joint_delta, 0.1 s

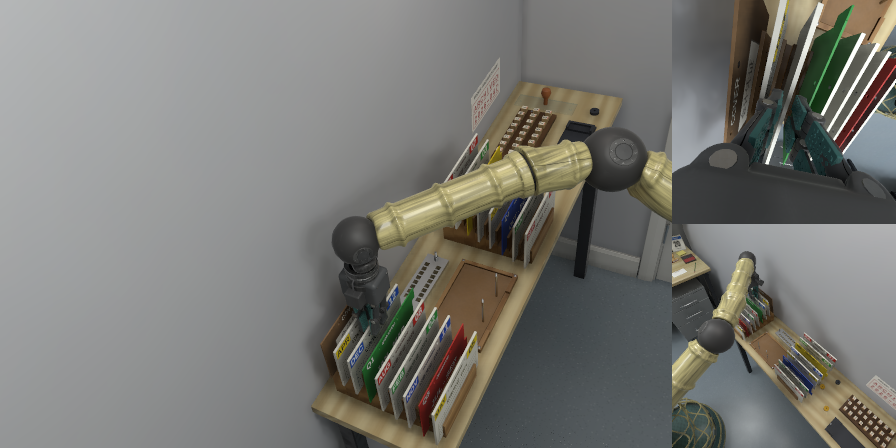R joints 118 3 63 58 -53 -85 -43, 889 114 207, 0 0 -100, -100 1 0, 15. Torso joints 457. Base. Camera 367 791 1317, 46 -55 -70, -85 -49 -17

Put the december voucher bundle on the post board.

R498500498502499504501500 B500500500
